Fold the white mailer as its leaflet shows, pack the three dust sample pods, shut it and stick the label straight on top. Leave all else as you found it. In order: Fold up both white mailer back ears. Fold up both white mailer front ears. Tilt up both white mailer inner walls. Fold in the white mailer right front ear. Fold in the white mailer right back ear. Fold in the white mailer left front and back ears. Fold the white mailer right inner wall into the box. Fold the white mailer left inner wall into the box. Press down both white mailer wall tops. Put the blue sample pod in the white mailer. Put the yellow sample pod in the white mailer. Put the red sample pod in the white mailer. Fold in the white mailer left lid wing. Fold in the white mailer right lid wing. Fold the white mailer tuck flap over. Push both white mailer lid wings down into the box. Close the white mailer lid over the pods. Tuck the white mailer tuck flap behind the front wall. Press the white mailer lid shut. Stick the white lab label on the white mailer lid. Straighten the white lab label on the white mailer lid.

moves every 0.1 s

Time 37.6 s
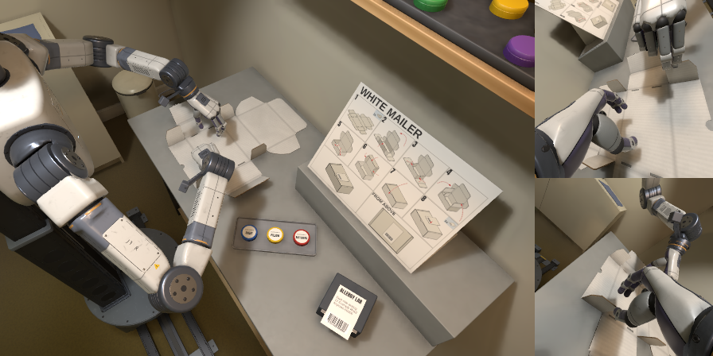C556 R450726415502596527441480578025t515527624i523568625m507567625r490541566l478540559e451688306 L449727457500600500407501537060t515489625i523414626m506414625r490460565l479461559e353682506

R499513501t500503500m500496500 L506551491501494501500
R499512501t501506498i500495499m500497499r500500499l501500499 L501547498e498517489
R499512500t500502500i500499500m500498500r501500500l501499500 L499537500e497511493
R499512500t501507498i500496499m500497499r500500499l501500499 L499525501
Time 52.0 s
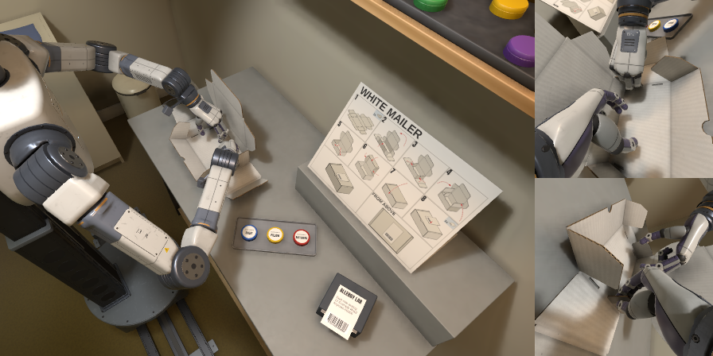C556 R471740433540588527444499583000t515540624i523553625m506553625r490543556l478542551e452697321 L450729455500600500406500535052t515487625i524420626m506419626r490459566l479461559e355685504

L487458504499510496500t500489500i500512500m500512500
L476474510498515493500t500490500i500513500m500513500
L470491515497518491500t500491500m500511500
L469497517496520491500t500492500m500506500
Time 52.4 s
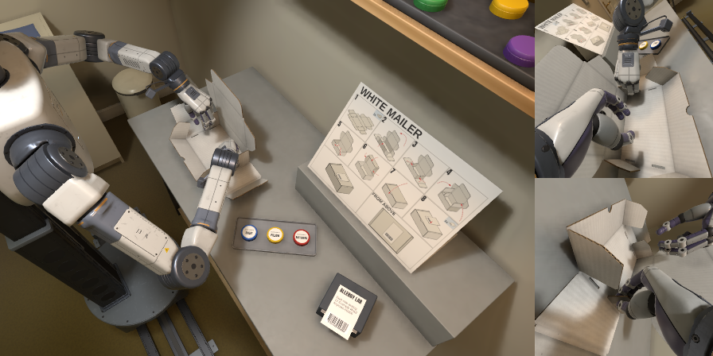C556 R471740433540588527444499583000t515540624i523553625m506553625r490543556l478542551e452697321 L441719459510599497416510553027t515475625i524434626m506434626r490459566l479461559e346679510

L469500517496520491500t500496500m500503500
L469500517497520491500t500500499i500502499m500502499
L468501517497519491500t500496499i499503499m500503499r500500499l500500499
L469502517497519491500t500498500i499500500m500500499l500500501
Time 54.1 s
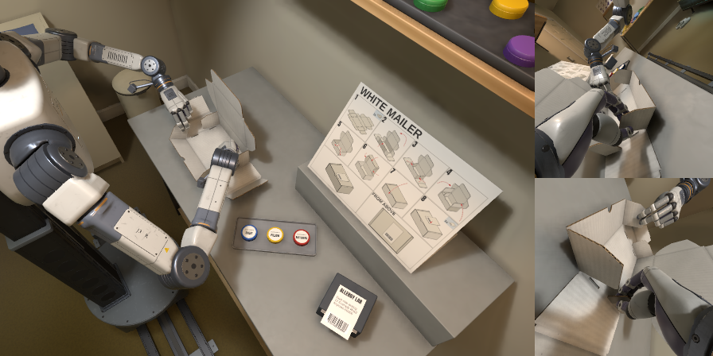C556 R471740433540588527444499583000t515540624i523553625m506553625r490543556l478542551e452697321 L421732468526595483449528581014t515467625i524438625m506439625r490459566l478461560e321679511

L501501500t500495500i500504500m500505500
Lt500495500m500505500
Lt499495500i500504500m500505500
Lt499495500i500504500m500505500
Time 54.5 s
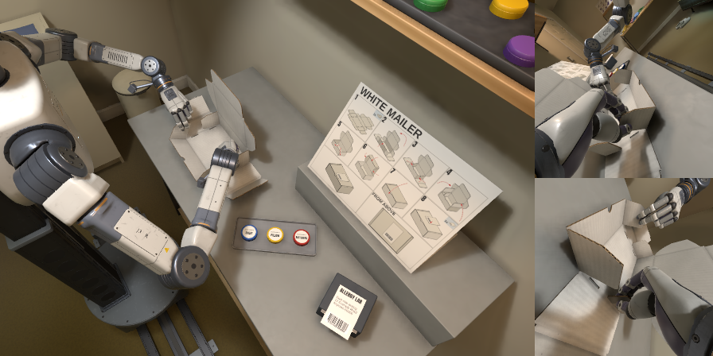C556 R471740433540588527444499583000t515540624i523553625m506553625r490543556l478542551e452697321 L421732468526595483449528581004t515462625i524442625m506444625r490459566l478461560e321679511

Lt500495500i500504500m500505500
Lt500498500i500504500m500505500
Lt500499499i500504500m500500499
Lt501493497i499501499m500502498r500500499l500500499
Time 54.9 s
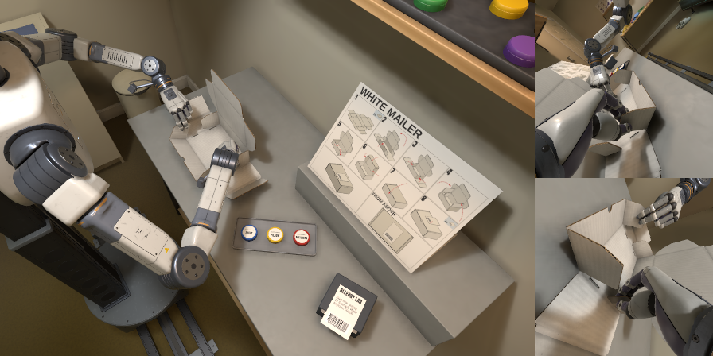C556 R471740433540588527444499583000t515540624i523553625m506553625r490543556l478542551e452697321 L421732468526595483449528581001t515462625i524445626m506446626r490459566l478461560e321679511

Lt501486495i499503498m500504497r500500497l501500497
Lt502482494i498505498m499507497
Lt501484495i499506498r500500497
L504501503499500501500r500500497l501500497
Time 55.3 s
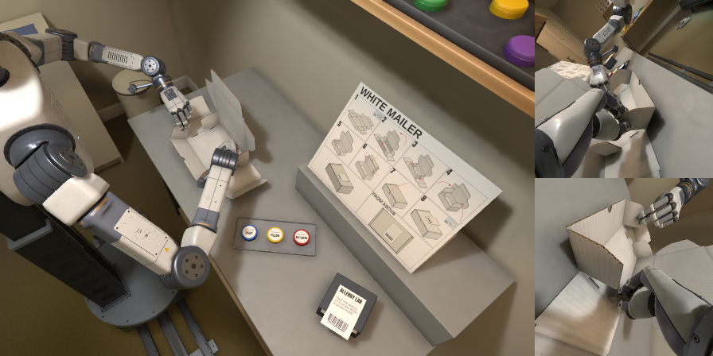C556 R471740433540588527444499583000t515540624i523553625m506553625r490543556l478542551e452697321 L421732468525595483449528581000t515458624i524444625m506446626r490460563l479461557e321679511

L510503507498500503500t501486495m500508496
L516506510496500505500r500500497
L519508511496500505500r500500497l500500498
L518511510496500506500
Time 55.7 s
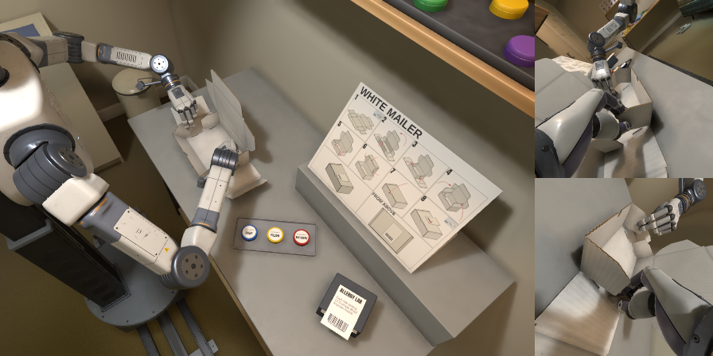C556 R471740433540588527444499583000t515540624i523553625m506553625r490543556l478542551e452697321 L426734471520595478448529580000t516458624i524444625m507446626r491460560l479461554e326681511

L517513510496500506500m498509496r499500497l500500498
L515516509496500506500
L514518508496500506500
L511516506497500505500t499488495i498507497m500510495r500499499l500499499
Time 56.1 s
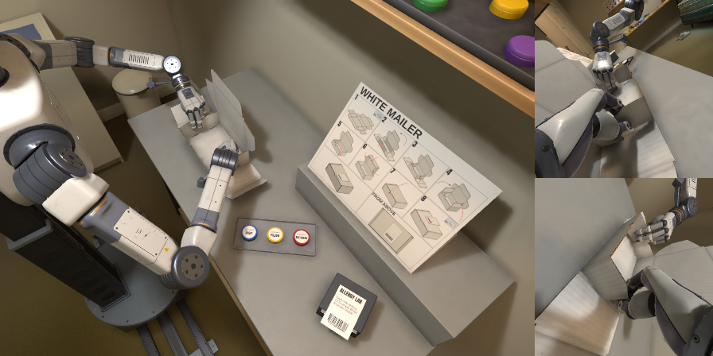C556 R471740433540588527444499583000t515540624i523553625m506553625r490543556l478542551e452697321 L431739474512595472446530578000t516457624i524444625m505445627r490460558l479461553e335684509

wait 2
L501503501
Lt498489496r500499499l500499499
hold
L501507501
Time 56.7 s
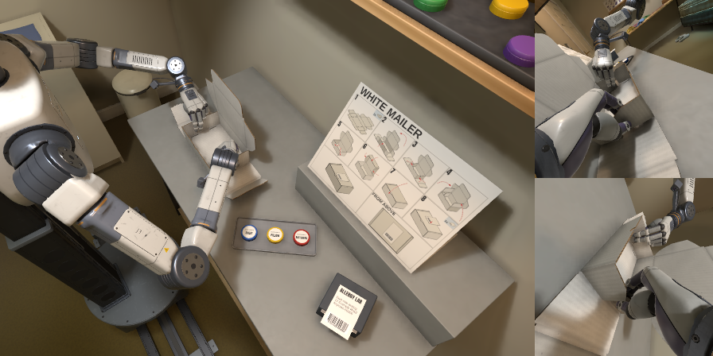C556 R471740433540588527444499583000t515540624i523553625m506553625r490543556l478542551e452697321 L432740475511595471445530578000t516457624i524444625m507445627r490458556l478459551e338685508

L502511502m498511494r499498499l500499500
L502514502
L501515502
Lt500486495i499506498m500509495
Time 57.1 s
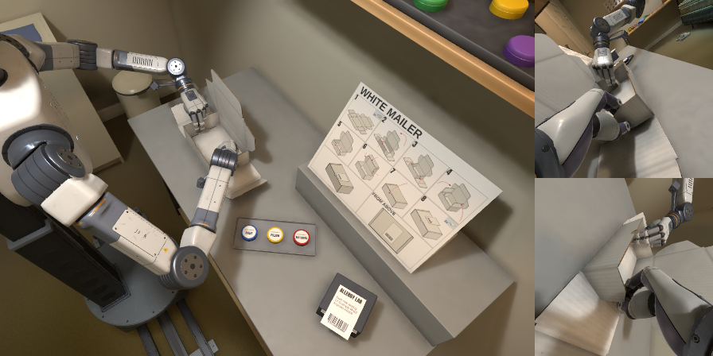C556 R471740432540587528444499583000t515540624i523554626m506553625r490543556l478542551e452697321 L433741475513595472446530578000t516458624i524444625m506445626r490457556l478458551e338686507

R500508500
L500514501
L500514501
hold
R500507500t503509497i500496498m500498499
R500505500t501500500i500499500m500499500
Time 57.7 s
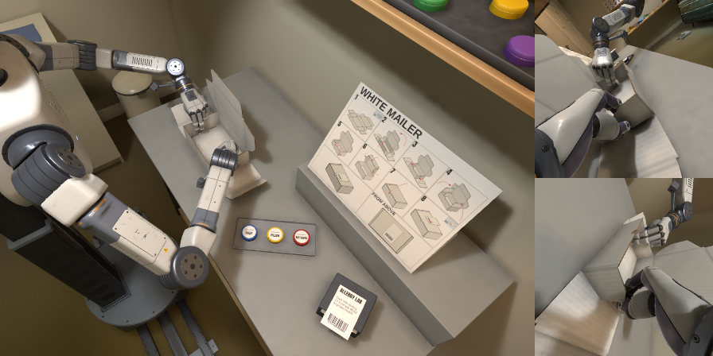C556 R471740432540588527444499583000t514540624i524554625m506554625r490543556l478542551e452697321 L433742475514595473446531579000t517456624i524443625m507444627r490457556l478458551e338686507

R500504500t500498500i500502500m500502500
R501502500t500496500i500504500m500504500
R500492499t501490500i501510500m500511500r500499502l500499501
R498478498t501477499i500521499m500520500r500498506l500500503
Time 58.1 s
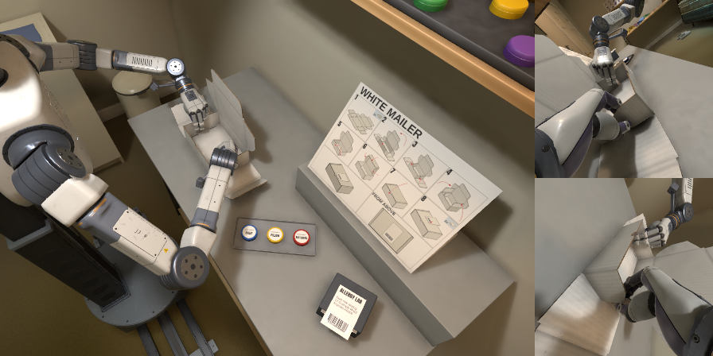C556 R470738432539588527444499583012t515533625i524561626m506561625r490542556l478541551e452697321 L433742475514595473446531579000t517456624i524443625m507444627r490457556l478458551e337686507

R497468495499500501500t501481500m500518501r500499504l500499504
R497465491498500504500i499512500r500497504l501497504
R502469488497500510500t500497500m500504500r500499505l501498505
R508477484496500516500
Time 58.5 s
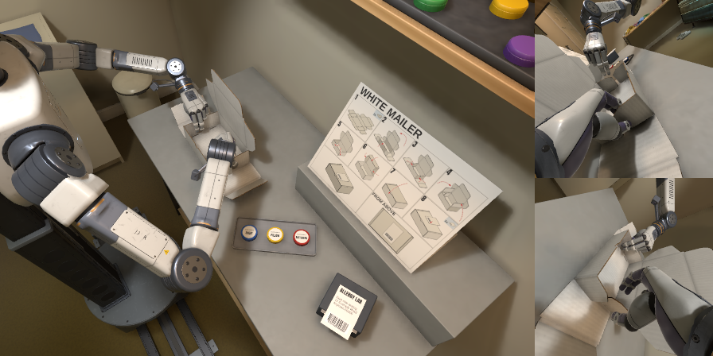C556 R469726427532591525444497583043t515517624i523576626m506576625r490539563l478539557e456692318 L433742475514595473446531579000t517456624i524443625m507444627r490457556l478458551e337686507

R513486482496500521500
R515490481495500522500r500500502l500500502
R516492479496500522500
R518493475497500522500r500500501
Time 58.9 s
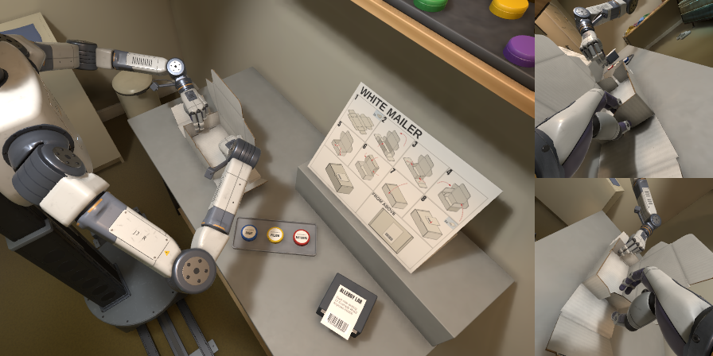C556 R473721419506598519446487583043t515518624i523576626m506576625r490540566l478539560e459686316 L433742475514595473446531579000t517456624i524443625m507444627r490457556l478458551e337686507

R523497467500500521500
R530502458505500517500
R534507450509500513500
R536510446512500510500
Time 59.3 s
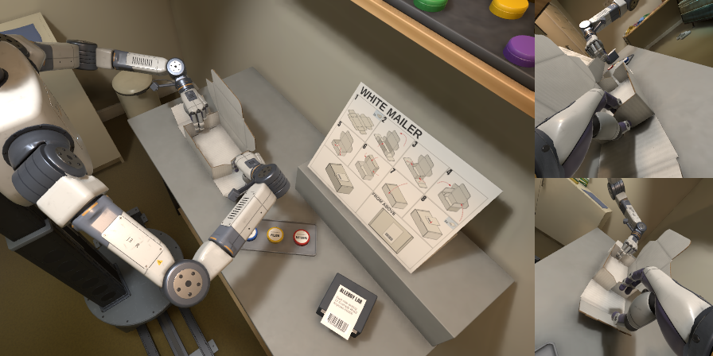C556 R483721402485595526451470582043t515518624i523576626m506576625r490540566l478539560e457684309 L433742475514595473446530579000t517456624i524443625m507444627r490457556l478458551e337686507

R533516452512500509500
R528527461510500507500
R518539477507499505500
R507547493504499503500
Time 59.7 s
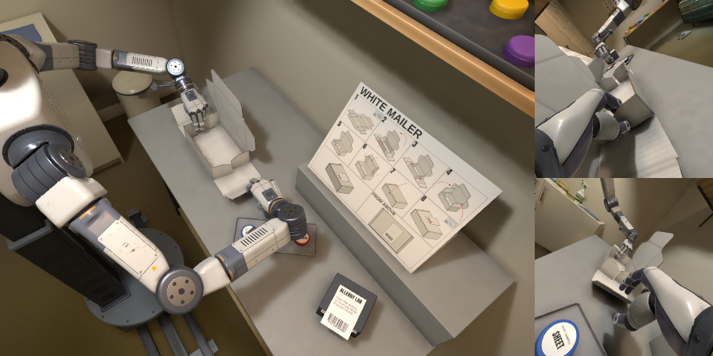C556 R491731389477589539454455576043t515518624i523576626m506576625r490540566l478539560e454686307 L433742475514595473446530578000t517456624i524443625m507444627r490457556l478458551e337686507

R496543510
R488532523501500501500
R485517530503500502500
R483509530508500505500
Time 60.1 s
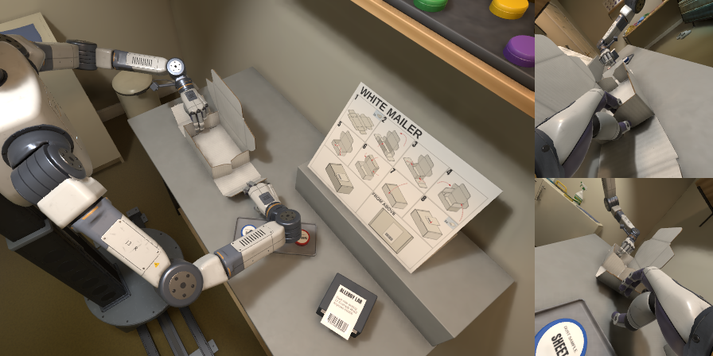C556 R488739395475586544455449574040t515518624i523575626m507571623r490540566l478539560e451693312 L433742475514595473446530578000t517456624i524443625m507444627r490457556l478458551e338686507

R481511532511500508500i501501500m499506502e492518516
R480514533512500509500m499505503 Le504500500
R483510531513500510500
R487501525514500509500
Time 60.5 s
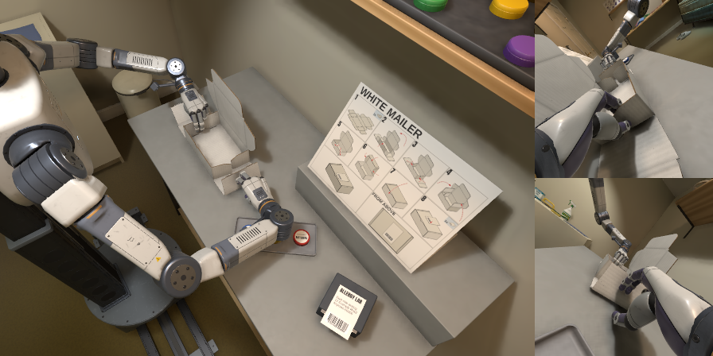C556 R480741407465573559462432563042t515519624i524574625m506577626r490540566l478539560e448700319 L433742475514595473446531578000t517456624i524443625m507444627r489457556l478458551e338685508

R490501519511500507500t500498500i500501500
Ri500503500
R499501506t499498500
R501501503500500500500i500503500m501501500
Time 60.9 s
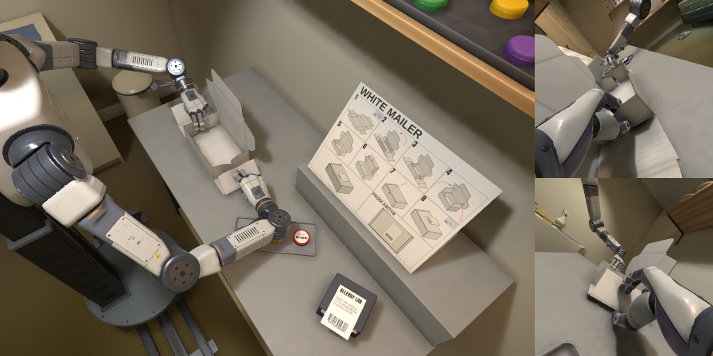C556 R477741410462567564465426557043t515518624i524575625m506577626r490540566l478539560e446703323 L433742475514595473446531578000t517456624i524443625m507444627r489457556l478458551e338685508

Rt499498500
hold
R501502503
R499502507501499501500i500502501
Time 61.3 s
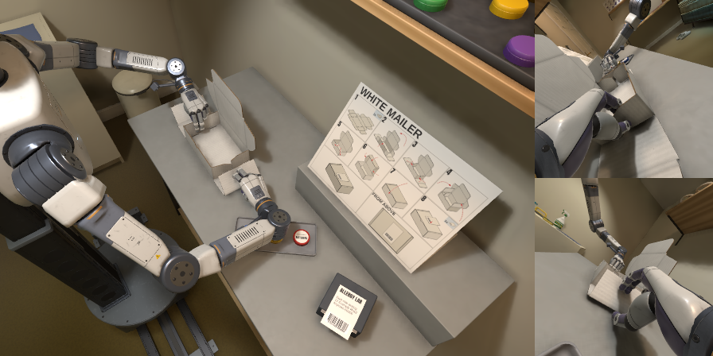C556 R477741411462567564465426557044t515518624i524576625m507577626r490540566l478539560e446703323 L433742475514595473446530579000t517456624i524443625m507444627r489457556l478458551e338685508

R497501511
R496495513502500502500m500499500
R497489511502500502500
R498483507504500503500
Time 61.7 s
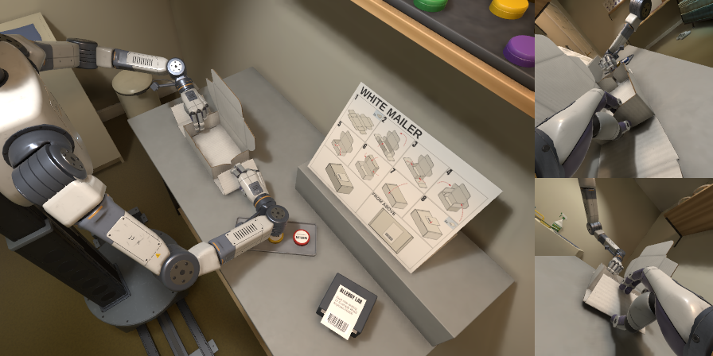C556 R476738414460564566467423555049t514512624i524577626m507576626r490540566l478539560e445704325 L433742475514595473446530579000t517456624i524443625m508444627r489457556l478458551e338685508

R499481506506500504500t501503500i500499499
R497481509506500504500t501509499i500496499m500497499r500500499l501500499
R495482513t501514499i500494499m499495499r500500497l501500497
R491487517500500500500t501516499
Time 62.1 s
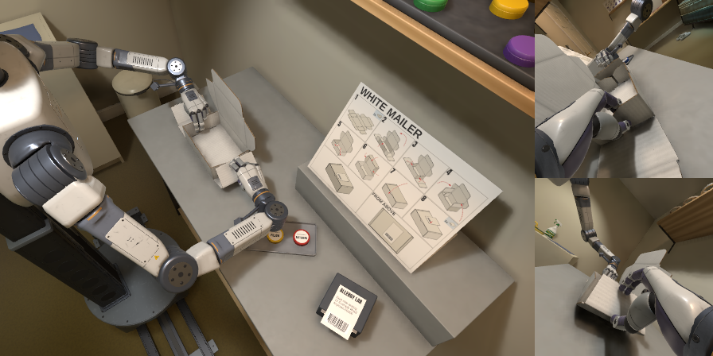C556 R474730416458559569469419550041t515516624i524573625m506573625r490540564l479539558e444704324 L433741475513595472446530578000t517456624i524443625m508443627r489457556l478458551e338685508

R489493521494500497500t501515499i499496500m500497499r500500497e502497496
R488500523488500494500t501505500m500498500r500500497l500500497
R489502522485500491500t501502500i500497500m500497500
R491504519484500490500r500500497
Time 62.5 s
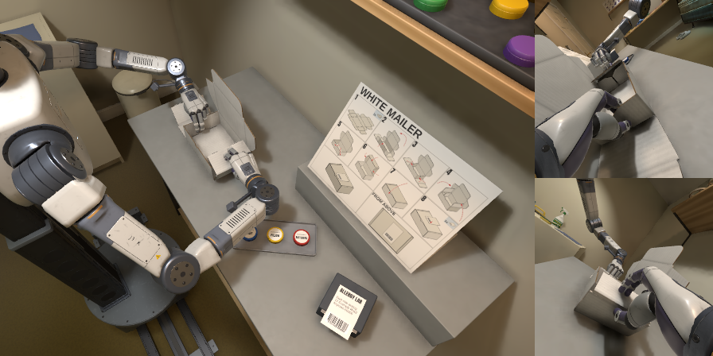C556 R469729423464572559462431562031t515524624i523570625m506570625r490540561l479539555e446702322 L433742475514595473446530579000t517456624i524443625m508443627r489457556l478458551e338685508

R492504518483500490500t500501500r500501498l500501499
R493504516483500491500t500500501i500499500r500502499
R493504516483500490500t500499500m500499500r500501501l500501500
R494504513483500490500t500499500l500500502 L499511501499500503500
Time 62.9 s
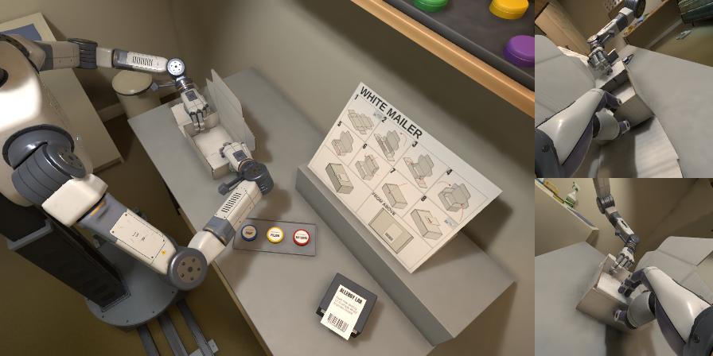C556 R466731428475588542454452575030t515523624i523569625m506569625r490541560l479540554e451698322 L433742475514595473446530579000t517456624i524443625m508443627r489457556l478458551e338685508

R495504512484500491500t500499500i500501500r500500503 L499508501
R496504511485500492500t500499500l500499502 L499506501500499503500
R496505510486500492500m500501500r500500502l501500502 L499504501500499502500
R497504507491500495500r500500502 L499504501
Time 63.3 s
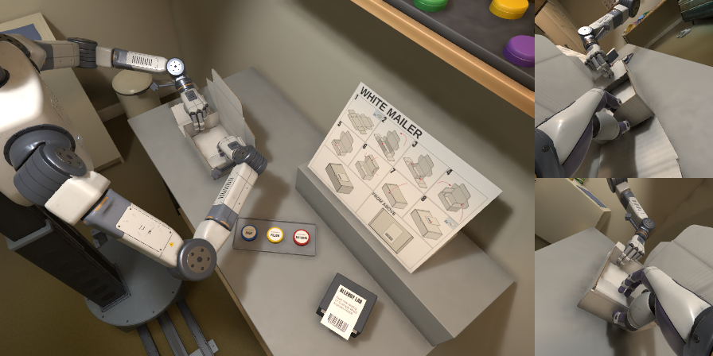C556 R465732431486596524450472582035t515519624i524569625m506570625r491541563l479540557e456694326 L433741475514596474446529579000t517456624i524443625m508443627r489457556l478458551e337685508

R499503504m500501501 L499504500
Rl500500501
Rt500503500
R500502501500500500500
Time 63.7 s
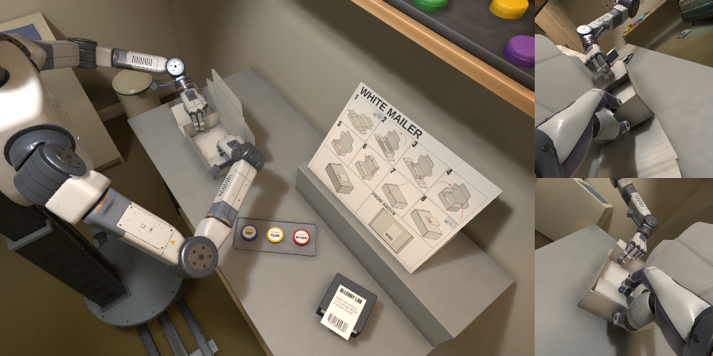C556 R465732431487597522450474583037t515518624i524570625m506571625r491541564l479540558e457694327 L433741475514596474445529579000t517456624i524443625m508443627r489457556l478458551e337685508

hold
Rr499499501
L499504500500500500500
R500501501 L499503500501500499500
hold
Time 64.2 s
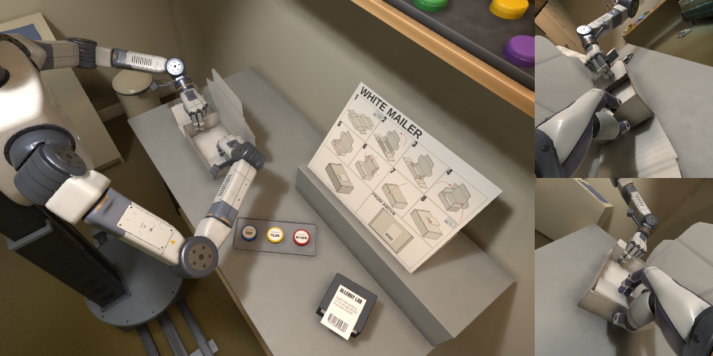C556 R465732431487597522450474583037t515518624i524570625m506571626r490540565l479540558e457694327 L433741475514596474446529579000t517456624i524443625m508443627r489457556l478458551e337685508

hold
L499504500500500500500
hold
hold
R499501504
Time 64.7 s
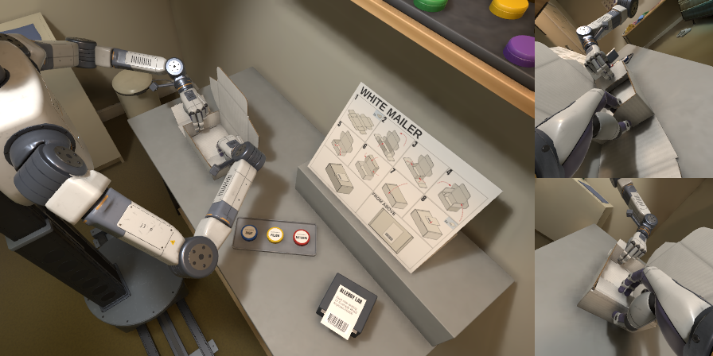C556 R465732431487597522450474583037t515519624i524570625m506572626r490540565l479540558e457694327 L433741475515596474446530579000t517456624i524443625m508443627r489457556l478458551e336685508

R497501506
R497501506
hold
hold
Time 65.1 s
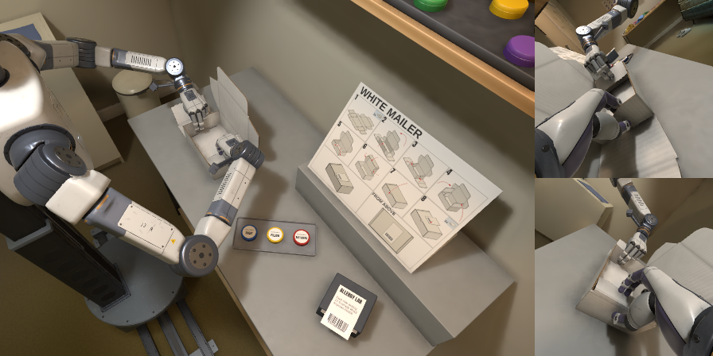C556 R464732432487597522450474583038t515517625i524570625m506571626r490540565l479540558e457694328 L433741475515596474446530579000t517456624i524443625m508443627r489457556l478458551e336685508

hold
R500502502t500513498i500496500m500496499
Rt501518497i499494499m500494498r500501498l500500499
Rt501519497i499494499m500493498l500500498
R500502501i499494499m500494498r500500497
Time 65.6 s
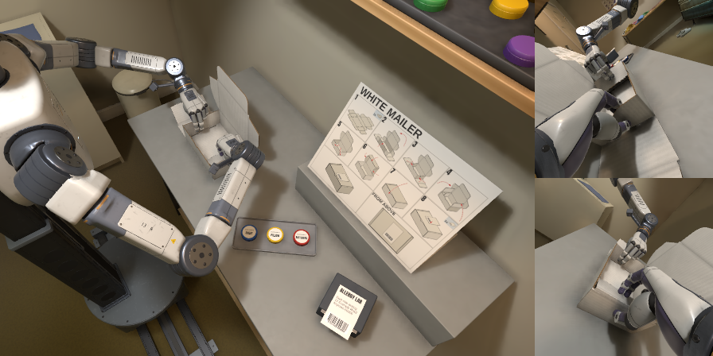C556 R464733432487597522450475583029t515523624i523566625m506568624r490541563l478540557e457694328 L433741475515596475446530579000t516456624i524443625m508443627r489457556l478458551e336685508

R500502499t501515497i500494499m500494499r500501497l501500498
R501502498t501516496i500494498m500494498e501497497
R501502498t502517496i500493499m500494499
R502502498t502517495i499493498m500494498l500501499 L500504499
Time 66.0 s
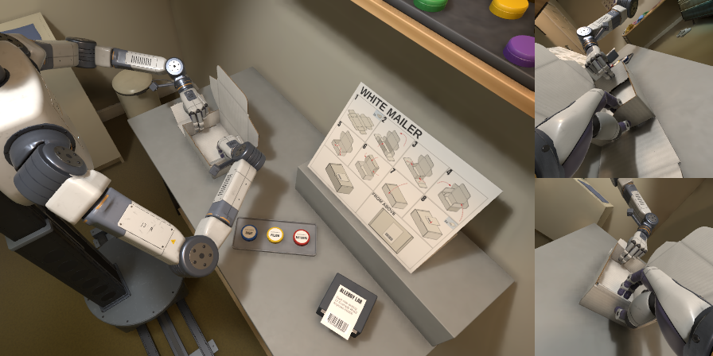C556 R465733431487597522450474583019t515529623i523563624m506563624r490541561l479540555e457693327 L433741475515596475446529579000t516456624i524443625m508443627r489457556l478458551e336685508

R502502498t502516495i499493498m500494498r500500499
R502502497t502517495i499492498m499493498
R502502497i499492498m499493498r500500499l500500499
R503501495t502516495i499491497m499492497
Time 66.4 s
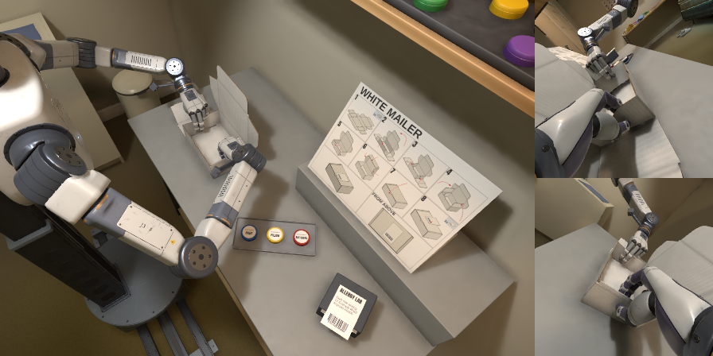C556 R465734430487597522450474583012t515534622i523561624m506561624r490541560l478541554e457693326 L433741475515596474446530579000t516456624i524444625m508443627r489457556l478458551e336685508

R504501495t503517494i499489496m500490496r500501499
Rt503518494i498487496m500489496
Rt503519494m500488496r500501499l501500499
Rt503520493i498486495m499487495r500500499
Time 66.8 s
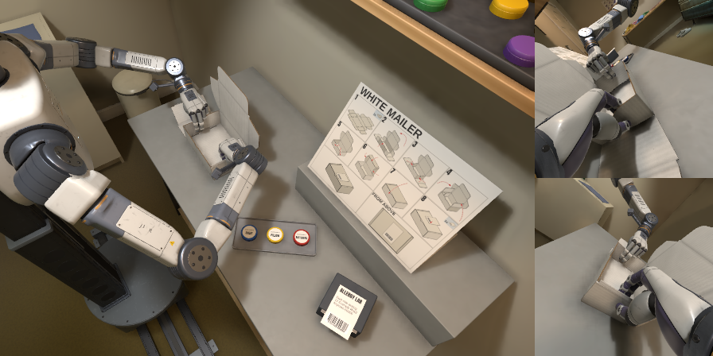C556 R466734429487597522450474583011t515535623i523560625m506561625r490542559l478541554e457693325 L433741475515596474446530579000t516456624i524443625m508443627r489457556l478458551e337685508

hold
R501502499t503522491i498485494m499486493r500500499
R501507499 Lt501488495
R501512499499500499500t503524490i497485494r500501499l500501499
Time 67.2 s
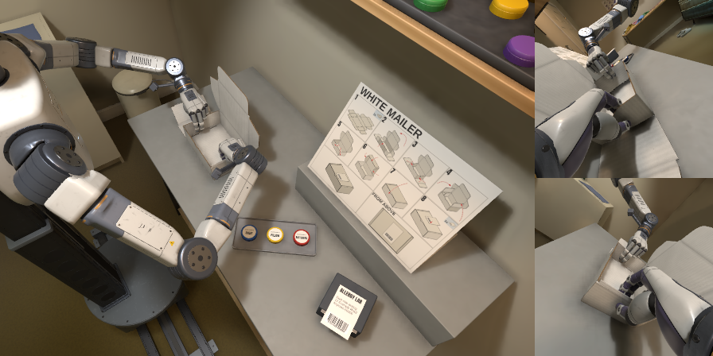C556 R466734429487597523450474582010t515535623i523560625m506561625r490542558l479541553e457693325 L433741475515595474446530579000t516456624i524443625m508443627r489457556l478458551e337685508

R501517499498500499500
R501522499496500499500t503525489i498483493m499485492r500501499
R500525501494500498500t504527488i498485494m499485493l500500499
R499527502491500496500
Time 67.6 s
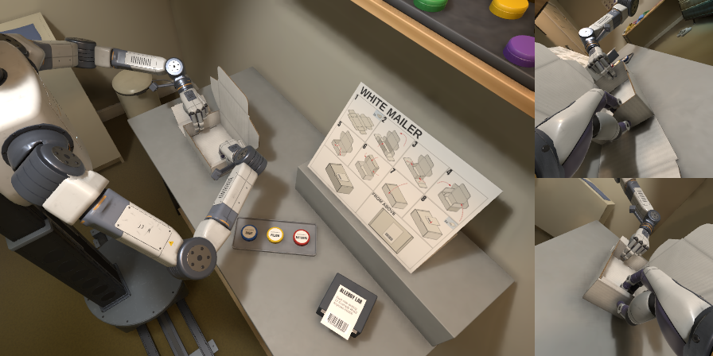C556 R467736429489597520449477583005t515539621i524559624m505560623r490543557l478541552e457693326 L433741475515596475446529579000t516456624i524443625m507443627r489457556l478458551e337685508

R497526504488500494500t504525488i497485494r500500499
R496523505485500493500
R496526506482500492500
R496528506482500493500
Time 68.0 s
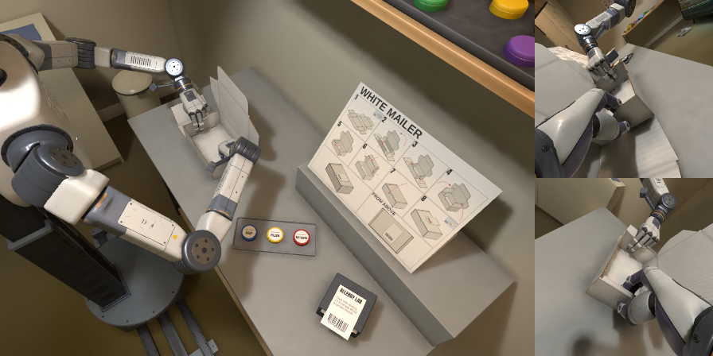C556 R466738429499600505448495585003t515538621i523556623m505556622r490543555l478541551e460691330 L433741475515596475446529579000t516456624i524443625m507443627r489457556l478458551e337685508

R497527504487500496500
R498525502493500499500
hold
hold
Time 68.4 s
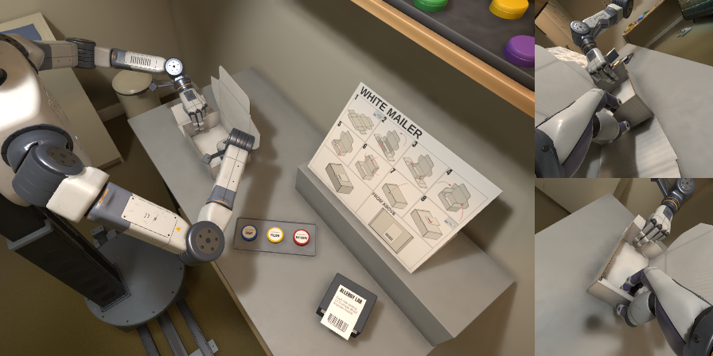C556 R466739430506600496448506585003t515534622i523553622m505553620r490543554l478541551e461691334 L433741475515596475446529579000t516456624i524443625m507443627r489457556l478458551e337685508

R498526501493500500500
R497529502490500498500t503527489i499494498m500494499r499500502
R498529502491500498500t503525490i499496498m501496499
Rt503524491i499498499m501498500
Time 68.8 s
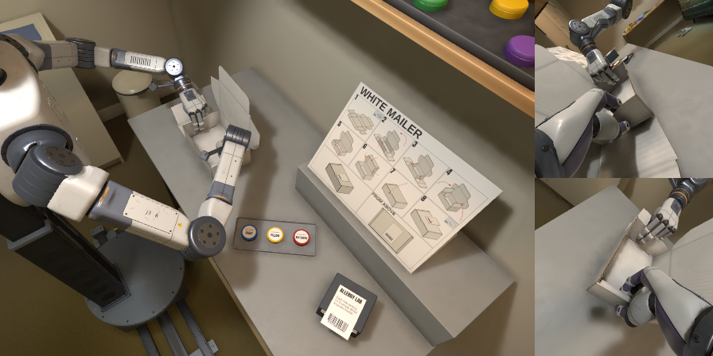C556 R466741431511599489449515585004t515532623i522550621m505551620r490543552l478541551e462690338 L433741475515596475446529579000t516456624i524443625m507443627r489457556l478458551e337685508

R499523499t503524491i499499500
R499521499t502523492i500500501m500500501
R498516499496499503500m500501501
R498511499495497503500t502522493r500501504
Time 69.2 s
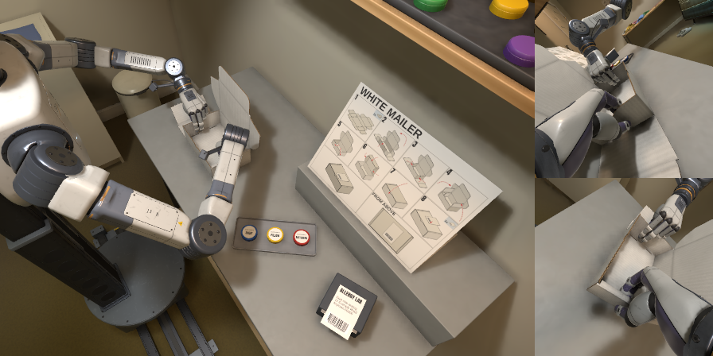C556 R466741431513598488449517584005t515531623i522551622m506552621r490543552l478541551e462690338 L433741475515596475446529579000t516456624i524443625m507443627r489457556l478458551e337685508

R498510499
R498510499498499503500t502521493
Rt502520493i500499499
R498510500
hold
Rt504529487i499494497m499495497 L500502500t501494498i499504499m499505498
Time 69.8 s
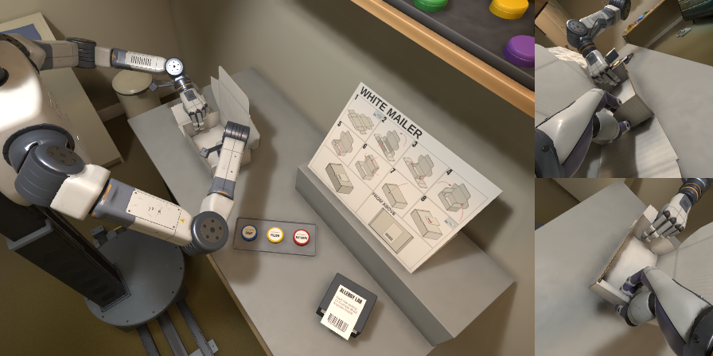C556 R466741430513598485447520582005t515533623i523553622m506553621r490543553l478541551e463690340 L433741475515596475446529579000t517456624i524443625m507443627r489457556l478458551e337685508

Rt504532485i498492497m499493497 L500499500t500499500i500501500m500501500
Rt505535484i498489496m499490496 L500495500t500502500i500498500m500498500
L500493500t500504500i500496500m500496500
L501486501t500512500i501489500m500490499r500501502l500501501
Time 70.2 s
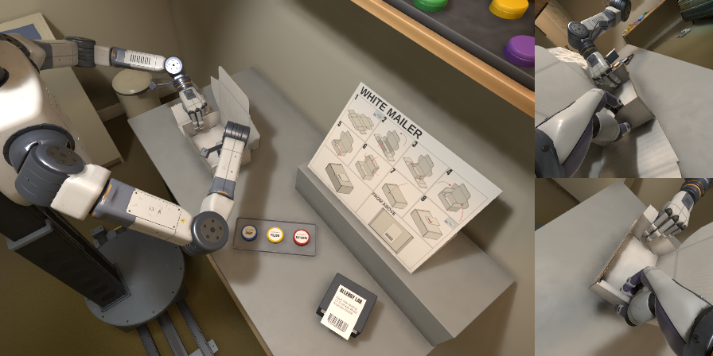C556 R466741430512598485447520582004t515533624i522551622m504552621r490543553l478541551e463690340 L432739475515596474446529579004t516459624i524440626m507440627r489457556l478458551e336684509

Rt505536483 L501476501t499526500i500481500m499481498r501504504l501502505
L501467501t499522500i500485499m499484498r500501505l500501503
L501464501t499514500i499491500m499490499r500501503l501502505
L498467510502500501500m500498500r500499505l501501504
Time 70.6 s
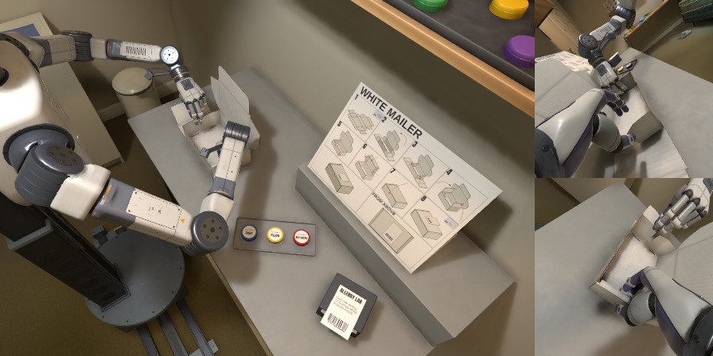C556 R466741430512598485446519582004t515533624i522551622m504552622r490543553l478541551e463690340 L432727475515596475446529579044t515482624i524424625m506423625r490459561l478460556e335680511

L492472526506499503500
L485481541507498503500i500501500e485477513
L479490550504498501500r500500502l500500502e478481510
L474500553498499498500l500500501
